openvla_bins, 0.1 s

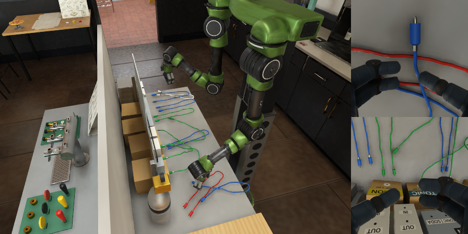R -49 -240 1600, 6 85 52, 43 45 -78, 23, tips 0 -21 130, 12 20 130, -12 19 130. L 153 398 1338, 2 76 65, 55 -55 63, 23, tips 0 20 130, 12 -20 131, -12 -20 131. Base. Camera 1229, -2 -75 -66

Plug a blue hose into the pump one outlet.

128 128 128 128 128 128 46 128 128 128 128 128 128 128 128 128 127 128 129 128 147 144 46 128 128 128 128 128 128 128 128 128 128 128 128
